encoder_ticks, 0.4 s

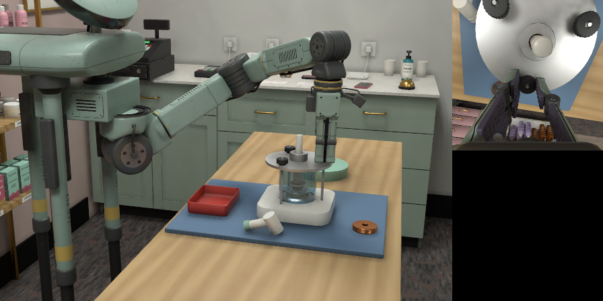R joints -42 119 77 81 62 105 -56, 742 -41 165, 0 0 -100, -18 98 0, 23. Torso joints 602. Base. Camera 879 -1408 564, -25 93 -28, 96 26 0
1569,3399,2929,2969,2758,3246,1405,23,602,0,0,2048

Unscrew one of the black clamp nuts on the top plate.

1566,3405,2936,2971,2753,3241,811,15,603,0,0,2048
